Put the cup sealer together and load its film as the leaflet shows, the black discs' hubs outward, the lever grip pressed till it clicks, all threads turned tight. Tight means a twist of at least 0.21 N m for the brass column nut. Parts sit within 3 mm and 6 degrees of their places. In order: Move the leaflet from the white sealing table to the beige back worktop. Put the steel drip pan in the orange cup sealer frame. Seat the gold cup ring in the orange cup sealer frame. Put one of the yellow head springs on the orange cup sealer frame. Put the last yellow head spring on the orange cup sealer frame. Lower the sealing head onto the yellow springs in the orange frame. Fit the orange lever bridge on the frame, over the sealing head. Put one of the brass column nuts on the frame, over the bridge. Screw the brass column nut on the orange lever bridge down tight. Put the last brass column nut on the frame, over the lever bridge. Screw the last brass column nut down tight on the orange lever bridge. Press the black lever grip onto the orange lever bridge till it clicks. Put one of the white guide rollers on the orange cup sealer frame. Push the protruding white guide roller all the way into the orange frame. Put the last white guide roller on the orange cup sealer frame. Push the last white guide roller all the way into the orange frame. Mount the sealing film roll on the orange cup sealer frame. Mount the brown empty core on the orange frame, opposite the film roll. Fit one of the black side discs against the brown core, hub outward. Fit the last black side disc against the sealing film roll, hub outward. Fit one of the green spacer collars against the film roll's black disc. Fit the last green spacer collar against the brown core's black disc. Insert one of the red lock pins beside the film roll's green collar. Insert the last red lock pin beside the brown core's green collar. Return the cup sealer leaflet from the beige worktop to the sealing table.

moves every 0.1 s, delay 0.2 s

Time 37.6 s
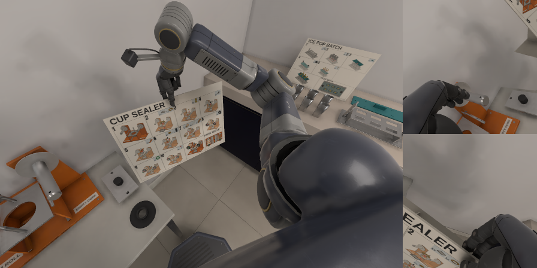C550 R477579351511598482448521583000t514541624i524553625m502552625r490543556l478542550e554561342 L391601242492594533521534409096t515512623i521394624m504394625r487393622l472396602e434628200 E467550

B507493496
Ri497488495m504489494 B507493496
B508492496
B508492496
B507493496
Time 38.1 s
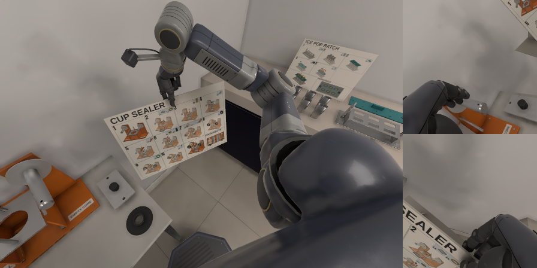C550 R478579351511598482448521583000t515541624i524553625m504552625r490543556l478542550e555561343 L391601242492594533521534409096t515512623i521394624m504394625r487393622l472396602e434628200 E467550

B507493497
B507493497
B506493496
B506494496
B506494497
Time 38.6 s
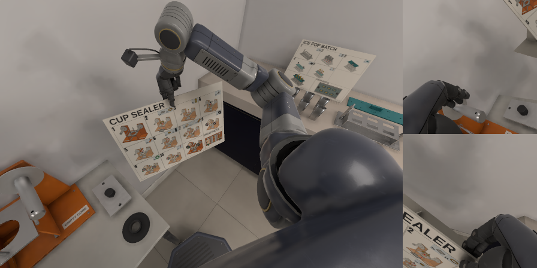C550 R478579351511598482448521583000t516541624i525553625m507553625r490543556l478542550e555561342 L391601242492594533521534409096t515512623i521394624m504394625r487393622l472396602e434628200 E467550

B506494497
B505495498
B504496498
B504496498
B504496498
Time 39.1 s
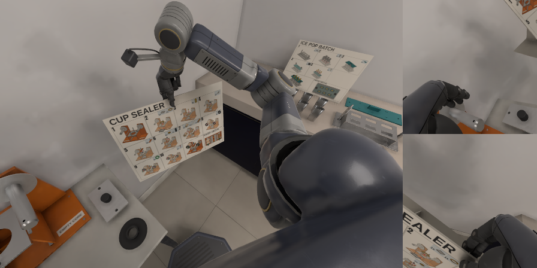C551 R478579351511598482448521583000t516541624i525553625m507553625r490543556l478542550e554561342 L391601242492594533521534408096t515512623i521394624m504394625r487393622l472396602e434628199 E467550

B503497498
B502498499
hold
B501499500
hold
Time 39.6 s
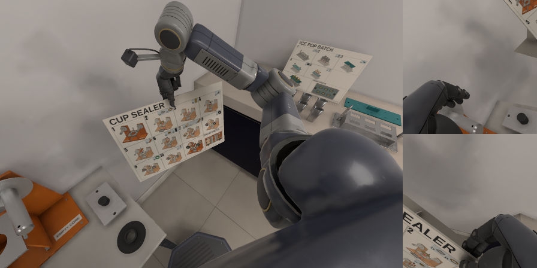C550 R478579351511598482448521583000t516541624i525553625m507553625r490543556l478542550e554561342 L391601242492594533521534408096t515512623i521394624m504394625r487393622l472396602e434628199 E467550

hold
hold
Rt499525488m498488493
hold
hold
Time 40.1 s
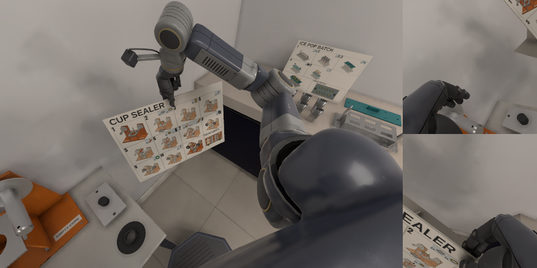C550 R478579351511598482448521583000t516541624i525553625m506553625r490543556l478542550e554561342 L391601242492594533521534409096t515512623i521394624m504394625r487393622l472396602e434628199 E467550

Rt501525488m503487492
hold
hold
hold
hold
